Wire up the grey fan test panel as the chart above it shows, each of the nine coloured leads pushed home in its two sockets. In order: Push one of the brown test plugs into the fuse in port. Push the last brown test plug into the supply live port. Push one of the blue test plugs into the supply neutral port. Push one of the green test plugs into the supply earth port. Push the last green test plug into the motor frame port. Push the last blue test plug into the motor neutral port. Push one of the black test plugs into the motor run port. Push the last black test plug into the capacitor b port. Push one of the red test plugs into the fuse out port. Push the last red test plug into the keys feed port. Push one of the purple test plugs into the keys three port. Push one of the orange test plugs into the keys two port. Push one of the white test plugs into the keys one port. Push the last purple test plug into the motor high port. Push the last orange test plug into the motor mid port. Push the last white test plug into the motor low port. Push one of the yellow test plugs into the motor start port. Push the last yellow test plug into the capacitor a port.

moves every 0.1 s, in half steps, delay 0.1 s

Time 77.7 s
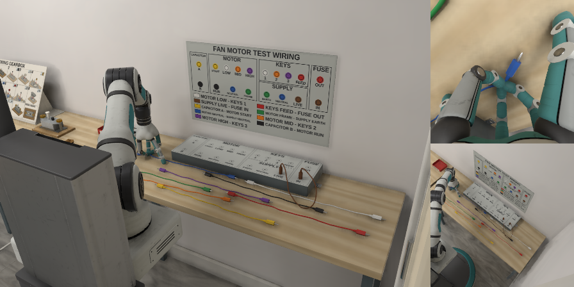C527 R420700620500600500550500587000t500494633i604466637m505505634r495505634l397467637e428591529

R505454493i494502504l506502504
R510440492i494502504l507502504
R510436492i493502504l507502504
R506458495i493502504l507502504
R502484497i494502503l506502503
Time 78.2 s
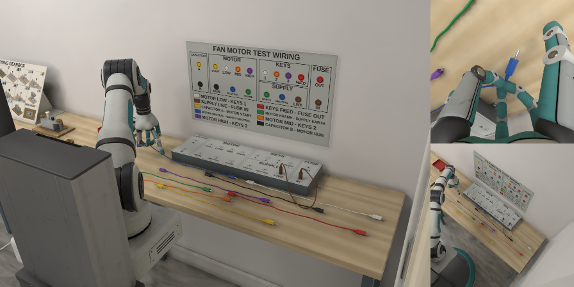C527 R421687619500600500550500587000t500494633i594469643m505505634r495505634l407470643e429583525

Ri495502502
hold
Ri493502502l492498495
Ri491503503l487496492
Ri484505505l486496491
Ri484505505l487496491
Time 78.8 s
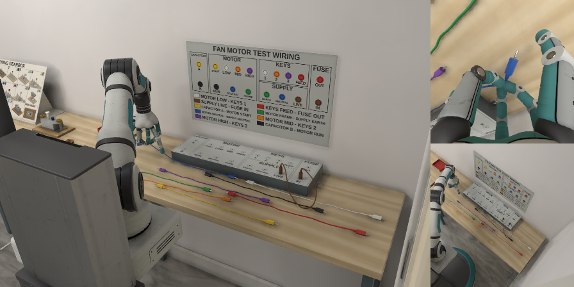C527 R421687619500600500550500587000t500494633i583473647m505505634r495505634l402468640e429584525

Ri484505504l488496491
Ri485505503
Ri485505502
Ri487504502
Ri488504501l500500499
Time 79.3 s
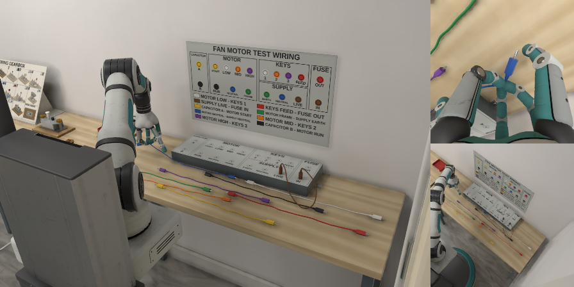C527 R421687619500600500550500587000t500494633i559481652m505505634r495505634l388464630e429584525

Ri488504501
Ri488504500
Ri488504500
Ri488504500
Ri489504499
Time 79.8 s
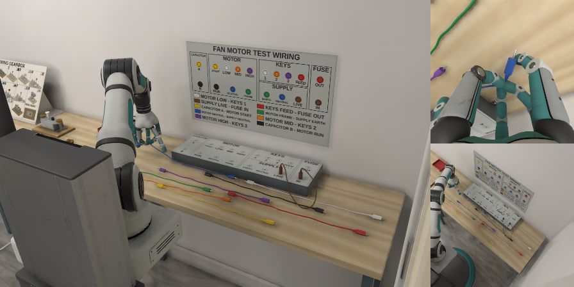C527 R421687619500600500550500587000t500494633i541487653m505505634r495505634l390464630e429584525

Ri488504499
Ri488504498
Ri488504498
Ri488504497
Ri488503497
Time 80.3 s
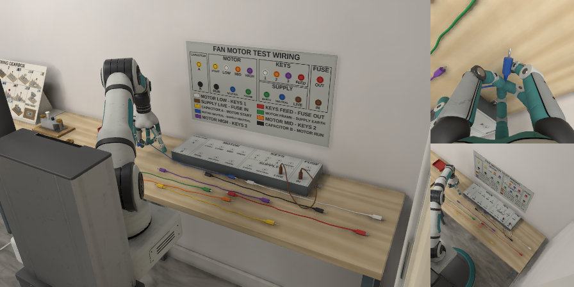C527 R421687619500600500550500587000t500494633i524493652m505505634r495505634l390464630e429584525

Ri487503496
Ri487503495
R503486495i486503494
R507470493i486503493
R516442487502502501500i486503492
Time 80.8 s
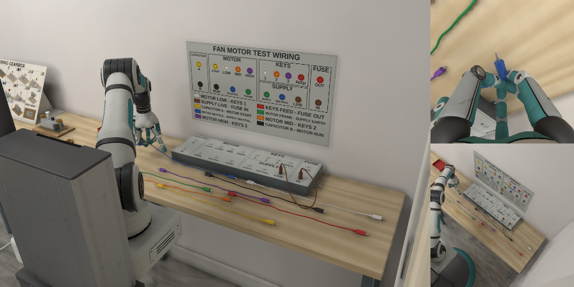C527 R422686618500600500550500587000t500496633i510497647m506506635r495505634l390464630e429582524

R522412481i488503493
R530396474500504500500i486504492
R537392467498504499500i486505491
R550398459499504497500
R560402451499504497500
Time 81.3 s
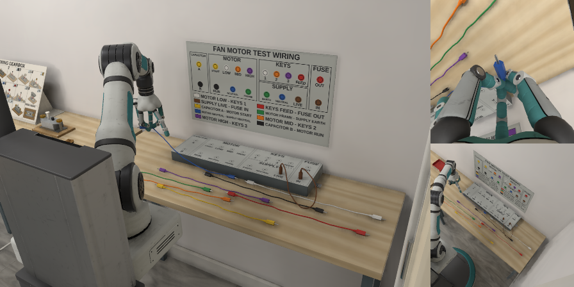C527 R430661612500600501552499585000t500495633i509497647m506505634r495505634l390464630e433567512

R565408447498504499500i486505491
R566410446498504499500i486506491
R567412444499504497500
R567410444499504497500
R570412444499504497500
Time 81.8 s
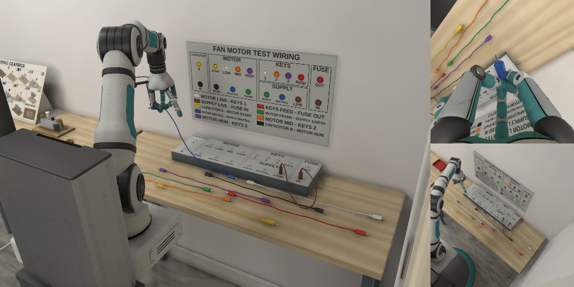C527 R447637598502600501555498583000t500496633i509497647m506505634r495505634l390464630e439554496

R571416442499504497500
R571432435499504497500
R574452427499504497500
R576472416499504497500
R578488410501504496500
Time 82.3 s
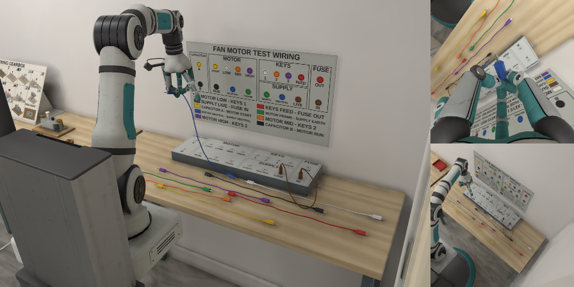C527 R467619581504600502558496581000t500495633i509497647m506505634r495505634l390464630e442546479

R580496407499504494500
R581498405499504494500
R581498405499504494500
R581498405500504493500
R581498405500506493500
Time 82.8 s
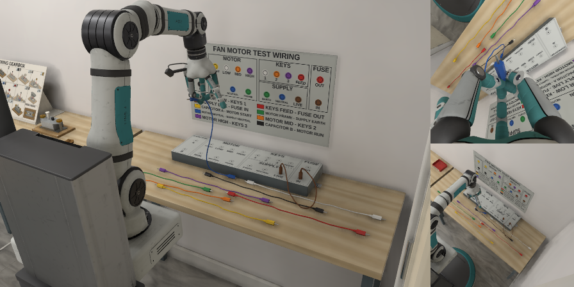C527 R489619557508600502561493579000t500495633i509497647m506505634r495505634l390464630e442541462

R580498407
R580500407501504496500
R581500405500504493500
R581498405500504493500
R580498407499504494500
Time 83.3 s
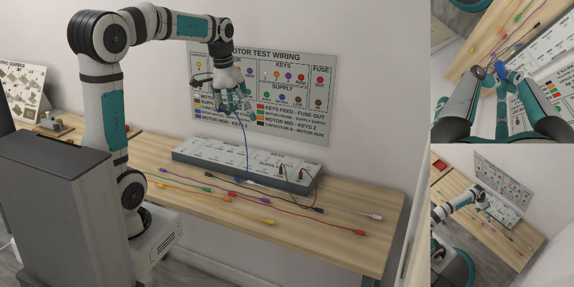C527 R512619531513599503564490576000t500495633i509497647m506505634r495505634l390464630e438540453

R580498407501504496500
R581500405501504496500
R581498405500504493500
R582498408500504493500
R582498408500506493500m487485484
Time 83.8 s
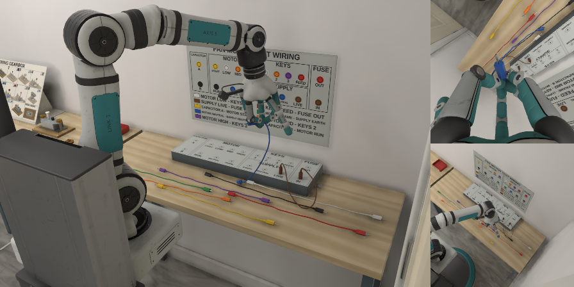C527 R534619506517598503566486574000t500495633i509497647m506505634r495505634l390464630e439540451

R582500408500506493500
R582500408499504494500
R581500410499504494500
R568506432501504491500
R547512467503506488500
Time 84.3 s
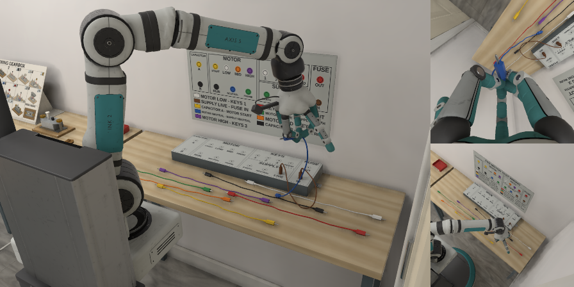C527 R557620481523597504568481571000t500495633i509497647m506505634r495505634l390464630e446541452

R517524514503506485500
R490536561504506481500
R474542591503508478500
R467544601504508476500
R465544602506506477500
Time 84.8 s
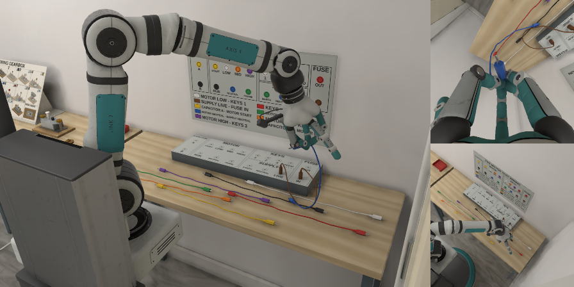C527 R557628494538593504568469566000t500495633i509497647m506505634r495505634l390464630e443540453

R465544602507506478500
R466546600507506478500
R466546600509506480500
R467546598509506480500
R468544597509506480500
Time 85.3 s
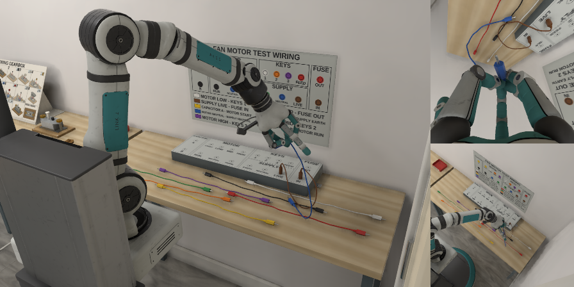C527 R548640522556583507564452560000t500495633i509497647m506505634r495505634l390464630e446541459

R470548593509506480500
R479552592507504478500
R488558589509504477500
R497566585510504475500
R506572577509502477500
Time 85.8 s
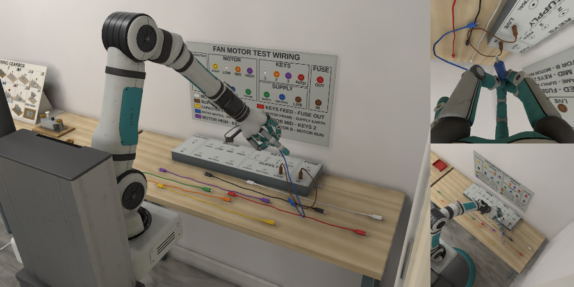C527 R542657550574567509554434552000t500495633i509497647m506505634r495505634l390464630e455548479

R511578558505502482500
R513574538505502486500
R512558518503500492500
R509536504
R505516496
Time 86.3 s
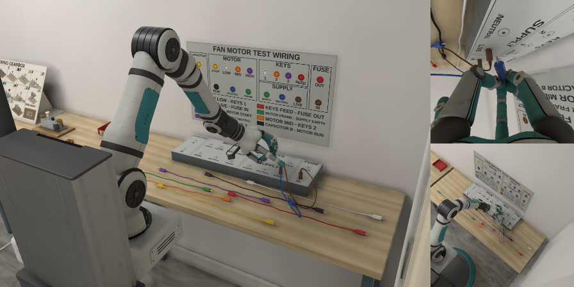C527 R545674560580559510547427550000t500495633i509497647m506505634r495505634l390464630e462559496

hold
R502498497
hold
hold
hold
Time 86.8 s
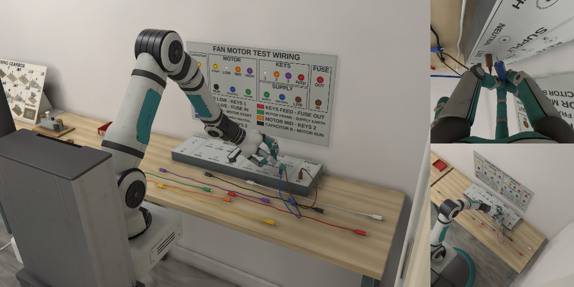C527 R545675560580559510547427550000t500495633i509497647m506505634r495505634l390464630e463559497

Ri507499501
hold
Ri507498501
Ri506497500
Ri506497500
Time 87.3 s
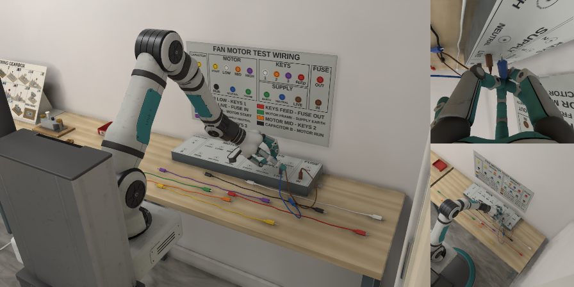C527 R545675560580559510547427550000t500495633i516496648m506505635r495505634l390464630e463559497

Ri507497500
Ri507497500
Ri507498499
Ri506498499
hold
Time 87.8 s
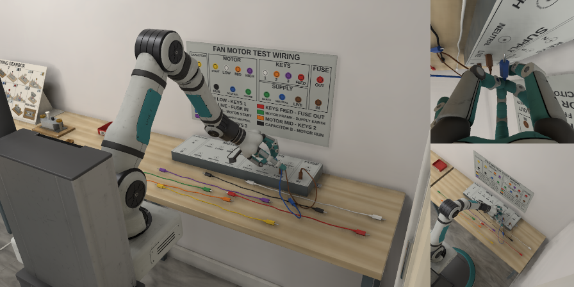C527 R545675560580559510547427550000t500495634i525492647m506505635r495505634l390464630e463559497

hold
hold
hold
hold
R502500501501500491500
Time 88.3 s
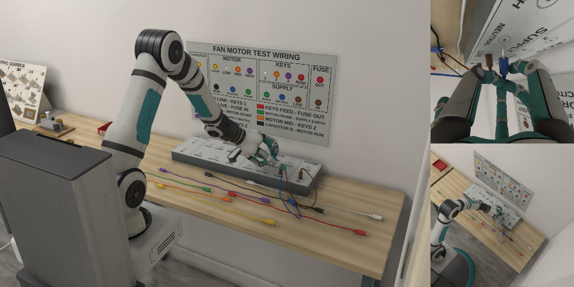C527 R545675560580559510547427550000t500493635i528491647m506504634r495505634l390464630e463559497

R504504505500500483500
R504512505498500484500
R503516502499500487500
R503512499
R501508498501500496500
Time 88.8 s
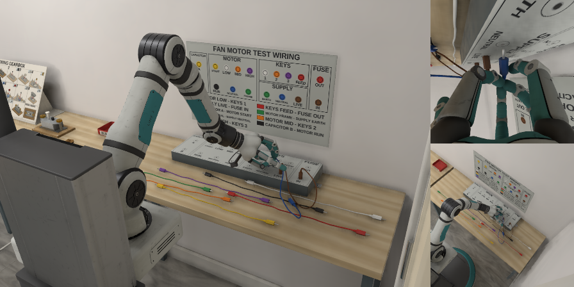C527 R546677561586549510538423551000t500493635i529491647m506504634r495505634l390464630e464564502

R499506497
hold
R501500498
hold
hold
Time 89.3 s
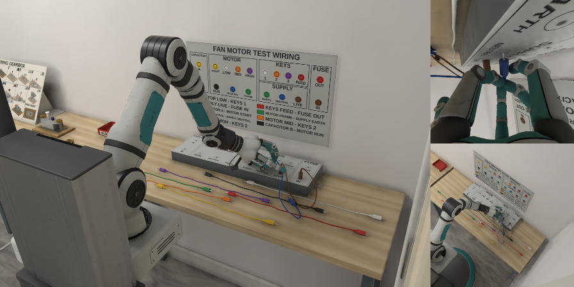C527 R546679561587548510538422550000t500493635i529491647m506504635r495505634l390464630e464565503

hold
hold
hold
hold
hold
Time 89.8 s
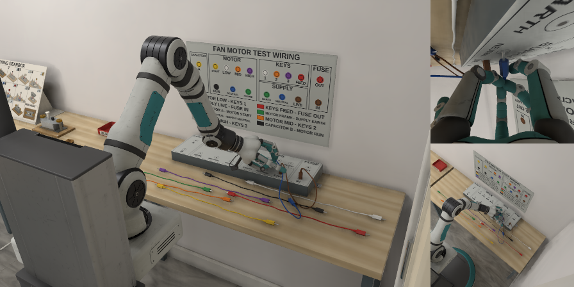C527 R546679561587548510538422550000t500494635i529491647m506504635r495505634l390464630e464565503

R491496499
R484492499
R482490498
R484492499
R482496498
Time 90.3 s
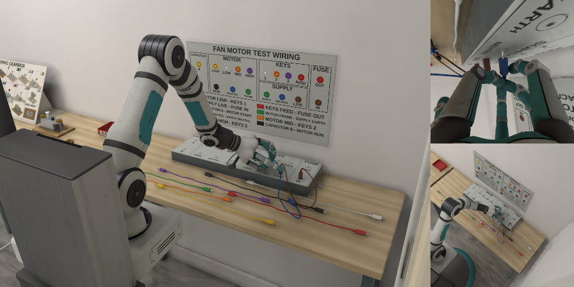C527 R543677561587548510537422550000t500494635i529491647m506505635r495505634l390464630e462563502

R481496499
R481496499
R484498499
R491504499499500504500
R497510498500500510500
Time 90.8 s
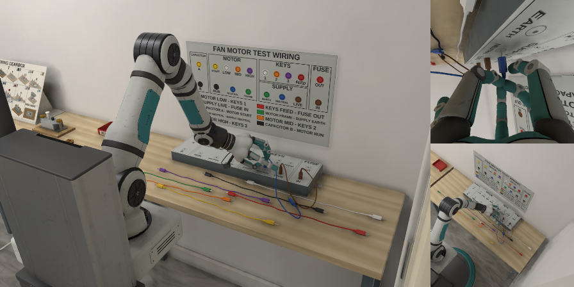C527 R539676561587549510538422550000t500494635i529491647m506505635r495505634l390464630e460562502

R502514497501500513500
R503516495501500513500
R503516495502500511500
R503518495500500510500
R503518495
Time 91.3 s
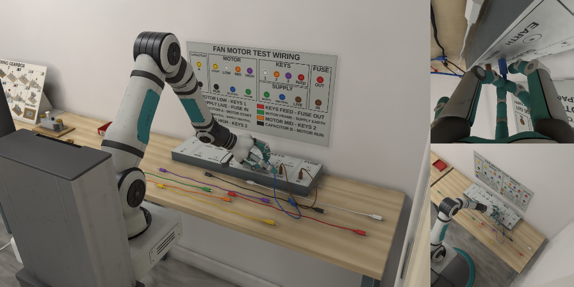C527 R539679561582557511545426549000t500494635i529491647m506505635r495505634l390464630e461561501

R501518496499500504500
R501518496
R501516496
hold
hold
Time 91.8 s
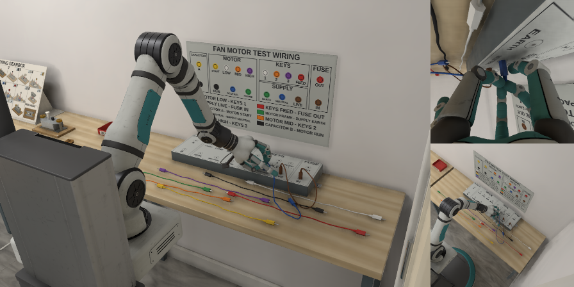C527 R539681561580558511547426549000t500494634i529491647m506506635r495505634l390464630e461562501

R502508497t500504495i534489505m497498497r502498498l501500502
R499502497t500495498i584472482m500502497r499503498
R499498497t500490498i577475480m502506497r497507498l500500501
R497498498t500487498i569473472m505508497r496510498l498499498
R494502498495498504500t500489499i548471475m504506499r496507500
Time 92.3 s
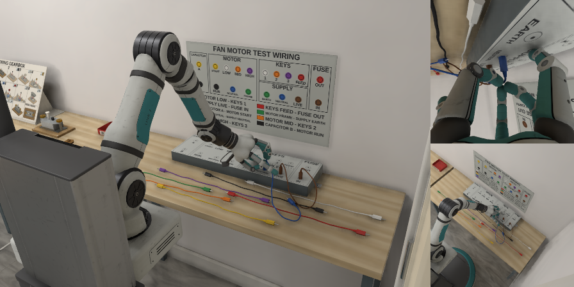C527 R539678560580558511547426547012t500485632i581490648m508511632r492511632l389464631e461560499

R488498499493498510500t500497501i541471470m502502501r498502501
R482486495491498520500t500502501i536468465
R478470493487498530500i527472466
R482458495487498533500t500502500i514485476
R485452497492498536500i497501503
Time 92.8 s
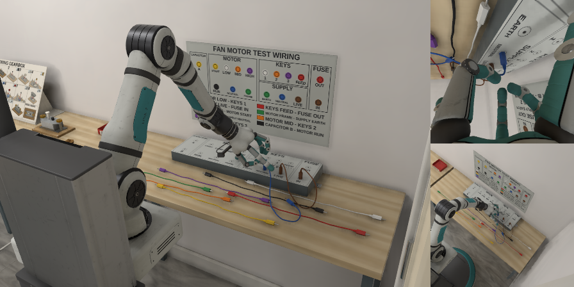C527 R534672560567574509561439551017t500483632i621457618m510514633r490513633l388463629e458554491

R486456495495500535500i493506509
R487470498501506530500i492506510
R485488497505514525500i496503505
R477498494510528531500i500501500
R467502492515542539500i503500497
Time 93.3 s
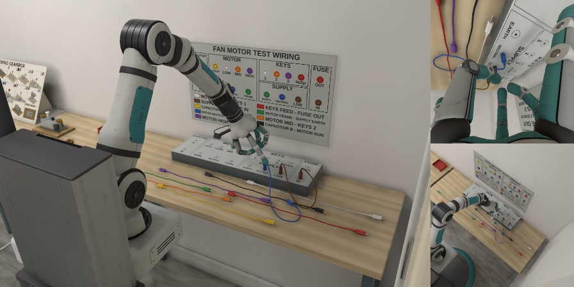C527 R528667559543590505581459542017t500483632i611463631m510513633r490513633l388463629e458551485

R460502492517554538500i502500498
R452502492516560533500i504499496
R448504491516566523500i504499496
R446506490515570517500
R446506490514572515500i503499497
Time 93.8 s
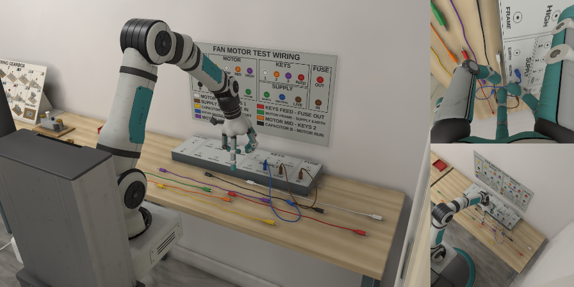C527 R514669557520598503597480483017t500483632i611464631m510513633r490513633l388463629e457550484

R448504491514572512500
R447504488512572511500
R446504490509574511500
R446504490507574512500i502499498
R446506490507572512500
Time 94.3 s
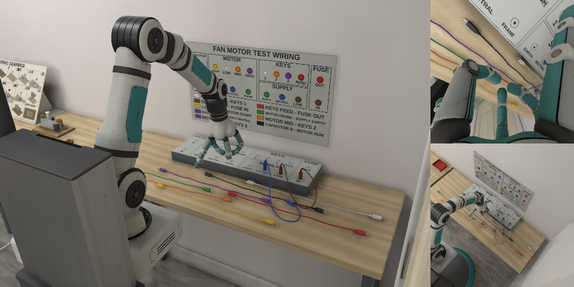C527 R500670555512599501564494423017t500483632i612464630m510513633r490513633l388463629e453548482

R446506490507572512500
R446506490505574511500i500500499
R449506489503572509500
R449510489503570509500
R449526489502558508500
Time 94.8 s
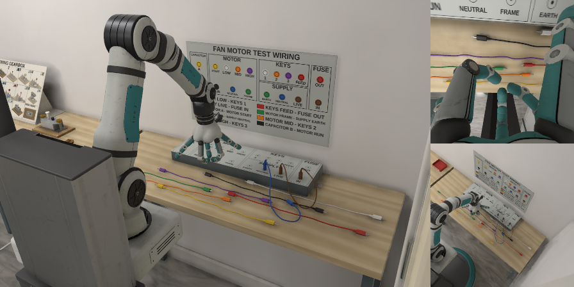C527 R485673553503600501501501400017t500483632i610464632m510513633r490513633l388463629e449547480

R452542492500542507500i502499498
R466544494499524504500i502499498
R477538494
R488522497i504499496
R496506495502500501500
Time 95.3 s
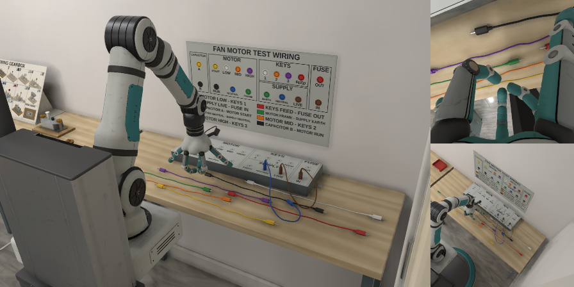C527 R476683552500600500481500402017t500483632i609464633m510513633r490513633l388463629e449548484

hold
Ri502499498
R501502498
R500524500500498500500
R498550499i504499496
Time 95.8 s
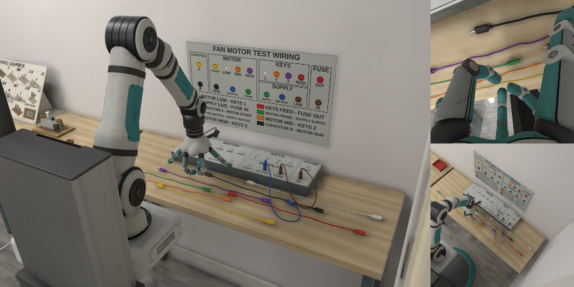C527 R476686552500600500482500402017t500483632i609464633m510513633r490513633l388463629e450549486

R499558497500496500500
R499554497
R499544497501496498500
R499536497
R499526497502498501500
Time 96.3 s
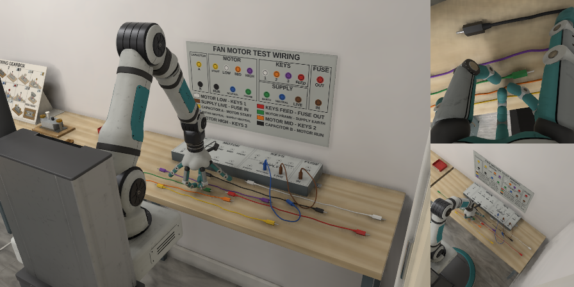C527 R476699552500600500484500401017t500483632i609464633m510513633r490513633l388463629e453555494

R501518498
R501508498
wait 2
R499500497
R499502497
hold
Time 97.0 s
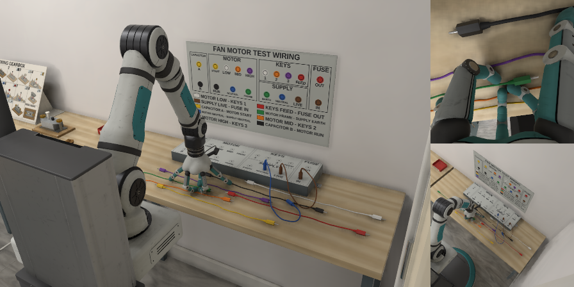C527 R476701552500600500485500401017t500483632i609464633m510513632r490513632l388463629e454556496

Ri502499498
Ri503499497
hold
Rt500501500i505499496m499499500r501499500
Rt500505500i504499496m497496500r503496500
hold
Rt500504500m497497500
Rt500505500m497496500r503496500
hold
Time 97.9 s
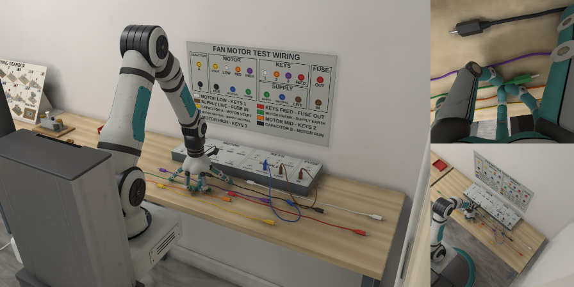C527 R476701552500600500485500401007t500489632i613464629m507509632r493510632l388463629e454556496

Rt500505500m497496500r503496500
Rt500505500m496496501r504496501
Rt500505500m495495502r504495501
Rt500500499m497498500r505494501
Rt500502498m497498498r503497498
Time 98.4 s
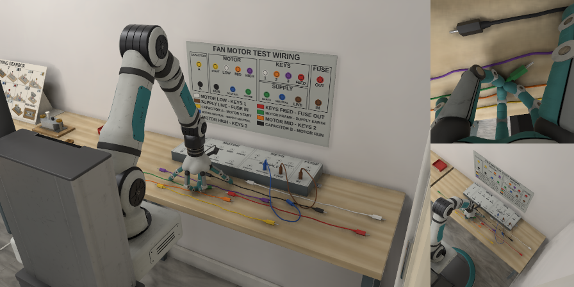C527 R476701552500600501485500401001t500492635i613463629m506506635r494507635l388463629e454556496

Rt500510492i497501503m493493493r506493492l502501502
Rt500517486i495501504m489489488r510489487l504501504
Rt500520481i494502505m487485484r513485483l506502505
Ri494502505m487485484l506502505
R501498498i494502505r512486484l506502505
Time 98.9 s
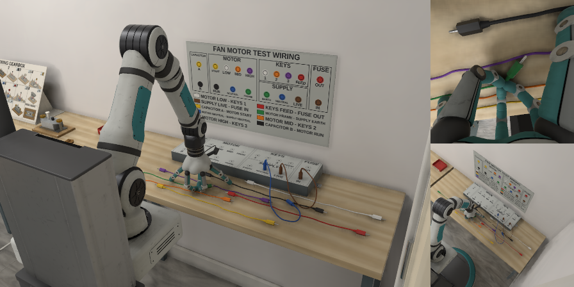C527 R476701552500600501485500401000t500495633i608465633m505503633r495505633l391464632e454556496

R501488498t500517484i494502505l506502505
R498470499i494502504l506502505
R497454498i494502504l506502505
R492442497t500517483i494502504l506502504
R489438498i493502504l506502504
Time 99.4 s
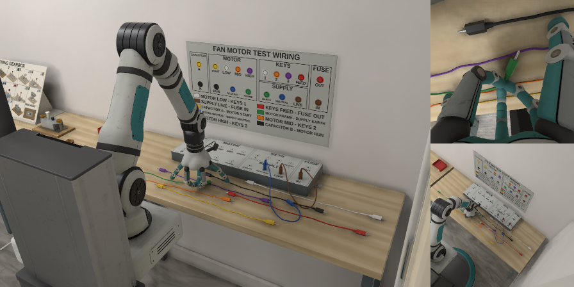C527 R475694552500600501485501401000t500495633i600468639m505504634r495505633l398467638e451552490

R493458500i493502504l505502503
Ri494502503l505502503
Ri495502503l505501503
Rl504501502
hold
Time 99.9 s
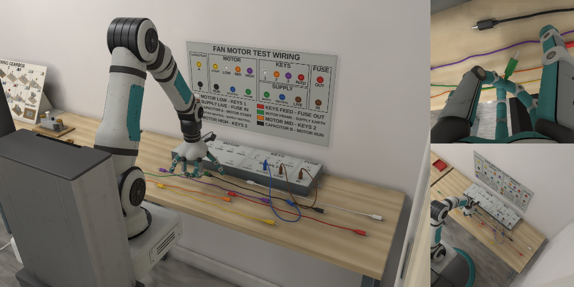C527 R474687552500600500485500401000t500495633i590471645m505504634r495505633l407470644e449550487

Rl502501501
Ri498500500l492497494
Ri484505506l490497493
Ri484505506l489497493
Ri484505505l488496491
Ri483505504l490497491
